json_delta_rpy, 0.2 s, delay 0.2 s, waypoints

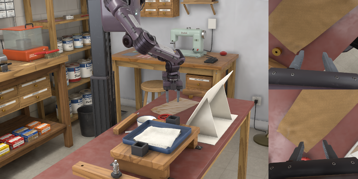R 360 -101 797, 0 0 -100, 96 26 0, 51. L 318 104 798, 0 0 -100, -96 -26 0, 51. Base. Camera 645 -2004 1476, -25 92 -30, 97 25 -4

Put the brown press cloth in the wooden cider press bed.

{"right": {"position": {"x": 43.8, "y": 30.2, "z": -2.2}, "rotation": {"roll": 0.2, "pitch": -0.2, "yaw": 27.9}, "grip": 0.57}, "left": {"position": {"x": -7.6, "y": -49.7, "z": -2.2}, "rotation": {"roll": 0.0, "pitch": 0.1, "yaw": 27.6}, "grip": 0.57}, "base": {"forward": -0.1, "left": -0.1, "turn_left": 0.0}}
